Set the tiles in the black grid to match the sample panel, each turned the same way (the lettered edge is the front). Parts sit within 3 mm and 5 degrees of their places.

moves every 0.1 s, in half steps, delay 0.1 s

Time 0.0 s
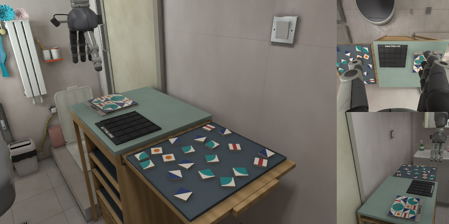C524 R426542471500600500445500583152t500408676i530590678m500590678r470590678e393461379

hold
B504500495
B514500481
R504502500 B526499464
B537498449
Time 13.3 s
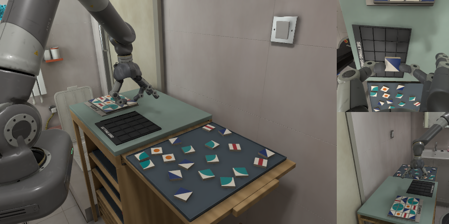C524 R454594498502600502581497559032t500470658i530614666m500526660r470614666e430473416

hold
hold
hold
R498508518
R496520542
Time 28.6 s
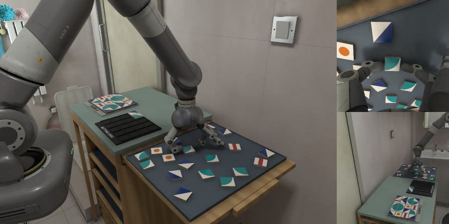C524 R513621444503600501595497531040t500467658i530625657m500531661r470622660e458479403

Rm500495500
Rt500504500m500495500
Rt500498500m500499500
Rt500499499i500496503m500497498r500502498
Ri500494505m500498498r500499500
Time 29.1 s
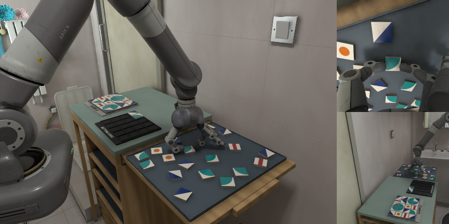C524 R513621444503600501595497531032t500471658i530625657m500526660r470621660e458479403

Rt500502499i500493506m500497499r500499501
R498492500i500494505
R498476501i500494504r500502499
R494458507i500496503
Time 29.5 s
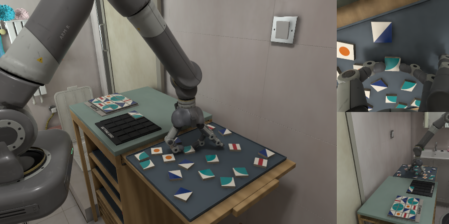C524 R513620444503600501595497531032t500470658i530617664m500526660r470618663e457478403

R480440522500496500500
R466434539500492502500i500499501r500498501
R449454560500488502500r500497502
R438480572498486500500r500496503
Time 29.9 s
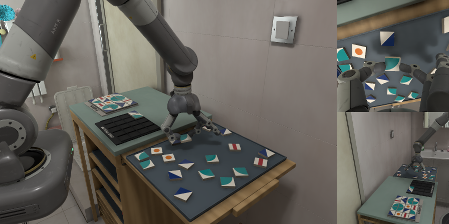C524 R508607451503600502594497535032t500471658i530614666m500526660r470617663e449473401

R432494578498486500500
R430496580500486500500
R432500578500486502500
R432500578500486502500
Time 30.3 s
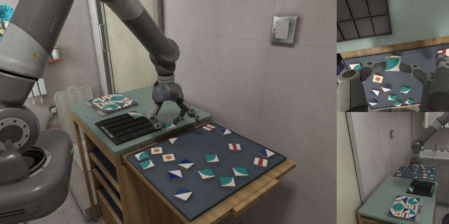C524 R492606468503600501589497545032t500471658i530613666m500526660r470614666e444474408

R432500578502486500500
R432500578502486500500
R433502576500486500500
R435506575500488500500
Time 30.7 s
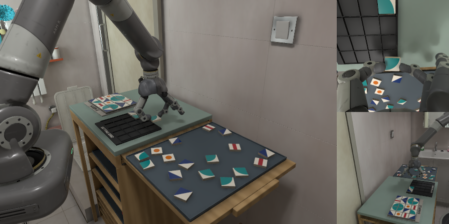C524 R477606486502600501584498554032t500471658i530613666m500526660r470614666e440477416

R444512563502492500500
R458520546
R475524529
R489522514
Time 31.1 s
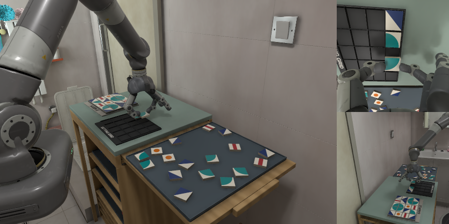C524 R466610498502600501581498558032t500471658i530613666m500526660r470614666e438481424

R497512503
hold
hold
hold
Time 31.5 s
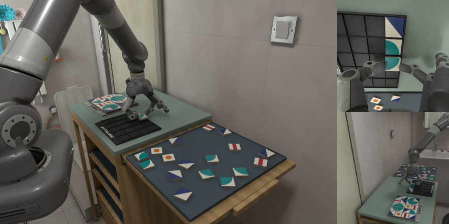C524 R465612499502600502581497558032t500471658i530613666m500526660r470614666e438482425

hold
R500506498
R502512499
R502514499
R500510500
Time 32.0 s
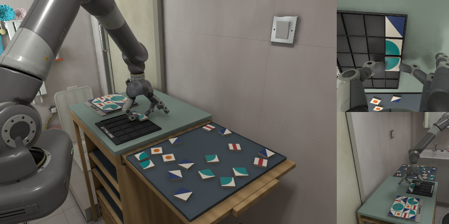C524 R465614499502600502581497558032t500471658i530613666m500526660r470614666e439483425

R500506500
hold
hold
hold
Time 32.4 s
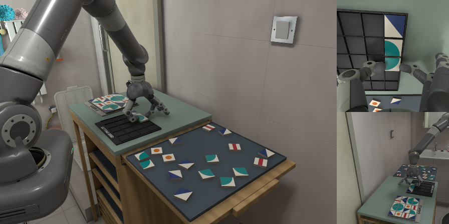C524 R465615499502600502581497558032t500470658i530613666m500526660r470613666e439483426

Rt500501500m500498499r500499500
Rm500499500r500499500
R499502498t500499500m500501500r500501500
R500498498t500498500m500503500
R505480497t500496500m500504500
R515464489500498500500i500504497m500504500r500503498
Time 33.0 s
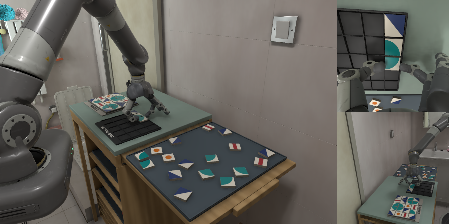C524 R466613499502600502581497558036t500469658i530613666m500528660r470615666e439482425

R538458470500496500500i500508494m500503500r500505496
R563464453500494500500i500509493r500508493
R579480445500490500500i500507494r500508493
R584494440498488500500r500505496
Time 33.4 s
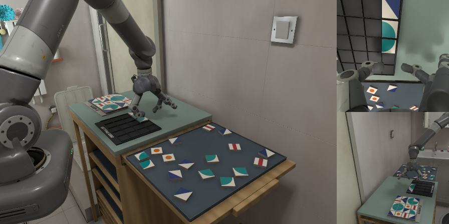C524 R478606490502600502578497562041t500467658i530622659m500531660r470620662e442478417

R584498440498488500500r500505496
R584500440500488500500
R585500438500488500500i500501499r500502498
R585500438500488500500
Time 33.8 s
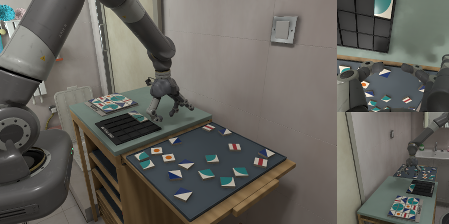C524 R497606476502600502571497570041t500466658i530624657m500531660r470623659e450477410

R587500438500488500500
R587500438500488500500r500503497
R587500438498486500500
R585500438498486500500
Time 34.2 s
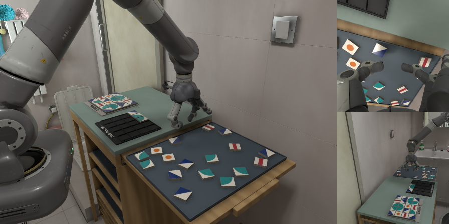C524 R516606462502600502564497577041t500466658i530624657m500531660r470622659e459479403

R584500440500488498500
R585500438500488498500
R585500438500488500500
R586500440500488500500
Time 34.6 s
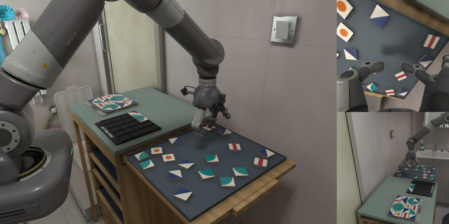C524 R535606449501600502556497583041t500466658i530624657m500531660r470622659e468483397

R584500440500488500500
R585500438500488498500
R585500438500488498500
R584502440500488500500
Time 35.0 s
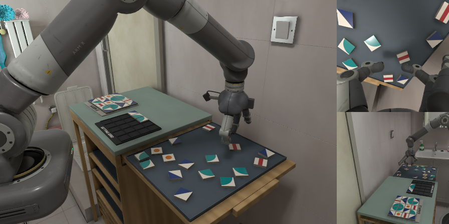C524 R554606435501600503547497588041t500466658i530624657m500531660r470622659e478490391

R582514441500490500500
R576528446500492498500
R555544460499494498500
R532552477
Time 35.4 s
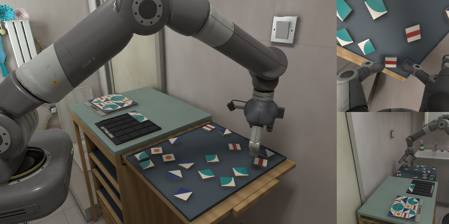C524 R570612423501600503541497591041t500466658i530625657m500531660r470622659e488501387

R514544491500500498500
R505528497
R500514498
hold
